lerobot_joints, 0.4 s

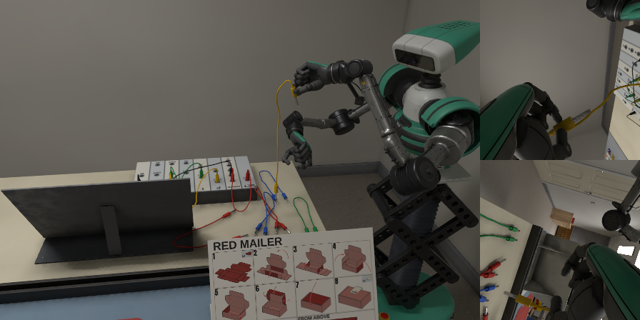R joints 46 22 -40 93 97 -63 -127, 517 72 182, 57 70 -43, -77 64 2, 18, tips 17 24 107, 17 70 108, 6 43 74, -10 40 66, -21 39 59. L joints 79 46 -29 110 76 -72 -60, 552 152 496, 90 0 -44, 0 100 0, 2, tips 18 -34 107, 18 -57 109, 7 -45 63, -10 -43 56, -22 -42 50. Torso joints 263. Base. Camera 766 1376 924, -4 -88 -48, -100 4 0
{"right_j1.pos": 46.1, "right_j2.pos": 22.3, "right_j3.pos": -39.6, "right_j4.pos": 92.7, "right_j5.pos": 96.5, "right_j6.pos": -63.1, "right_j7.pos": -126.7, "right_grip.pos": 19, "right_thumb_x.pos": 16.7, "right_thumb_y.pos": 23.9, "right_thumb_z.pos": 106.7, "right_index_x.pos": 17.1, "right_index_y.pos": 70.4, "right_index_z.pos": 107.6, "right_middle_x.pos": 6.0, "right_middle_y.pos": 43.3, "right_middle_z.pos": 74.2, "right_ring_x.pos": -9.8, "right_ring_y.pos": 40.0, "right_ring_z.pos": 65.6, "right_little_x.pos": -21.4, "right_little_y.pos": 39.3, "right_little_z.pos": 59.3, "left_j1.pos": 78.5, "left_j2.pos": 46.4, "left_j3.pos": -28.7, "left_j4.pos": 110.3, "left_j5.pos": 75.7, "left_j6.pos": -71.8, "left_j7.pos": -60.3, "left_grip.pos": 2, "left_thumb_x.pos": 17.6, "left_thumb_y.pos": -33.8, "left_thumb_z.pos": 106.8, "left_index_x.pos": 18.3, "left_index_y.pos": -56.9, "left_index_z.pos": 108.8, "left_middle_x.pos": 6.6, "left_middle_y.pos": -45.2, "left_middle_z.pos": 62.9, "left_ring_x.pos": -9.8, "left_ring_y.pos": -42.6, "left_ring_z.pos": 55.6, "left_little_x.pos": -21.9, "left_little_y.pos": -42.0, "left_little_z.pos": 50.5, "t1.pos": 263.4, "forward.pos": 0.0, "left.pos": 0.0, "turn_left.pos": 0.0}

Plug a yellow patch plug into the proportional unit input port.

{"right_j1.pos": 45.0, "right_j2.pos": 21.8, "right_j3.pos": -42.5, "right_j4.pos": 96.9, "right_j5.pos": 83.8, "right_j6.pos": -52.1, "right_j7.pos": -113.2, "right_grip.pos": 28, "right_thumb_x.pos": 15.7, "right_thumb_y.pos": 17.2, "right_thumb_z.pos": 106.7, "right_index_x.pos": 16.1, "right_index_y.pos": 76.4, "right_index_z.pos": 107.6, "right_middle_x.pos": 6.0, "right_middle_y.pos": 43.3, "right_middle_z.pos": 74.3, "right_ring_x.pos": -9.9, "right_ring_y.pos": 40.1, "right_ring_z.pos": 65.8, "right_little_x.pos": -21.4, "right_little_y.pos": 39.3, "right_little_z.pos": 59.5, "left_j1.pos": 78.5, "left_j2.pos": 46.4, "left_j3.pos": -28.7, "left_j4.pos": 110.3, "left_j5.pos": 75.7, "left_j6.pos": -71.8, "left_j7.pos": -60.3, "left_grip.pos": 0, "left_thumb_x.pos": 18.8, "left_thumb_y.pos": -51.7, "left_thumb_z.pos": 95.8, "left_index_x.pos": 22.3, "left_index_y.pos": -40.2, "left_index_z.pos": 97.4, "left_middle_x.pos": 6.6, "left_middle_y.pos": -45.2, "left_middle_z.pos": 63.0, "left_ring_x.pos": -10.0, "left_ring_y.pos": -42.3, "left_ring_z.pos": 56.2, "left_little_x.pos": -21.6, "left_little_y.pos": -42.0, "left_little_z.pos": 50.3, "t1.pos": 263.4, "forward.pos": 0.0, "left.pos": 0.2, "turn_left.pos": 0.0}
